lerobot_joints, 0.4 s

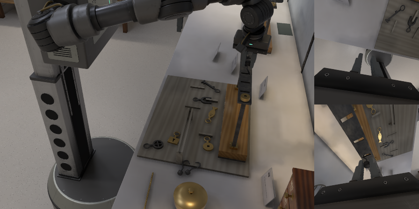R joints 109 -5 -118 42 -71 41 63, 678 -43 1057, 5 22 -97, -98 19 -1, 17. L joints 125 50 -127 139 -68 8 -8, 375 330 982, 0 0 -100, -1 -100 0, 24. Torso joints 727. Base. Camera 578 -1038 1647, -17 75 -64, 97 23 1
{"right_j1.pos": 109.0, "right_j2.pos": -4.7, "right_j3.pos": -118.4, "right_j4.pos": 41.5, "right_j5.pos": -70.5, "right_j6.pos": 41.0, "right_j7.pos": 62.9, "right_grip.pos": 16, "left_j1.pos": 125.3, "left_j2.pos": 50.4, "left_j3.pos": -127.0, "left_j4.pos": 138.6, "left_j5.pos": -68.3, "left_j6.pos": 8.0, "left_j7.pos": -7.9, "left_grip.pos": 22, "t1.pos": 727.1, "forward.pos": 0.0, "left.pos": 0.0, "turn_left.pos": 0.0}

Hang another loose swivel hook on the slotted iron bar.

{"right_j1.pos": 106.2, "right_j2.pos": -2.9, "right_j3.pos": -115.6, "right_j4.pos": 44.6, "right_j5.pos": -69.2, "right_j6.pos": 35.9, "right_j7.pos": 64.3, "right_grip.pos": 14, "left_j1.pos": 125.3, "left_j2.pos": 50.5, "left_j3.pos": -127.0, "left_j4.pos": 138.7, "left_j5.pos": -68.3, "left_j6.pos": 8.0, "left_j7.pos": -7.9, "left_grip.pos": 22, "t1.pos": 727.2, "forward.pos": 0.1, "left.pos": 0.0, "turn_left.pos": 0.0}
